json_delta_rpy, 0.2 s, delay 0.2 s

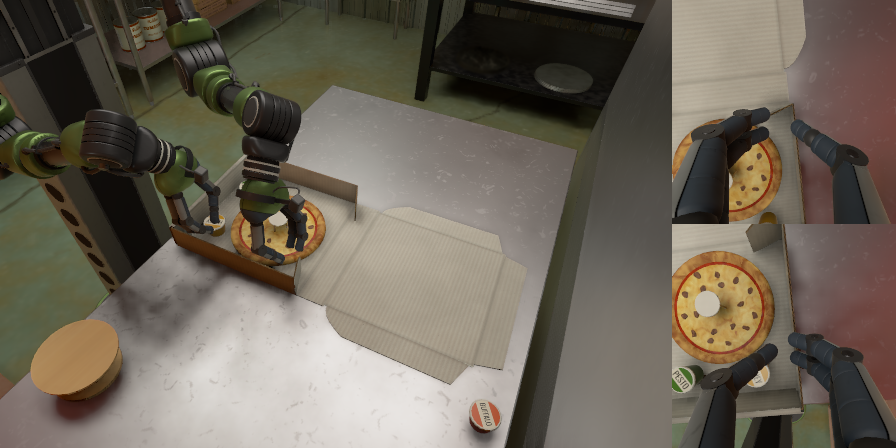R 444 -136 98, 37 0 -93, 1 -100 0, 12, tips 0 -16 145, 12 13 146, -12 14 146. L 615 -130 102, 31 -5 -95, -17 -99 0, 22, tips 0 16 145, 12 -23 146, -12 -23 145. Base. Camera 939 -547 710, -32 61 -72, 88 47 0

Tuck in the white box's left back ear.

{"right": {"position": {"x": -1.7, "y": 49.7, "z": -3.6}, "rotation": {"roll": 0.2, "pitch": -4.2, "yaw": -0.1}, "grip": 0.15, "thumb": {"thumb_x": 0.0, "thumb_y": -0.6, "thumb_z": 1.0}}, "left": {"position": {"x": 9.8, "y": 46.8, "z": 0.1}, "rotation": {"roll": -0.1, "pitch": 0.1, "yaw": 4.0}, "grip": 0.74, "thumb": {"thumb_x": 0.0, "thumb_y": 9.1, "thumb_z": -0.5}, "index": {"index_x": 0.0, "index_y": -4.4, "index_z": 0.4}, "middle": {"middle_x": 0.0, "middle_y": -4.6, "middle_z": 0.5}}}
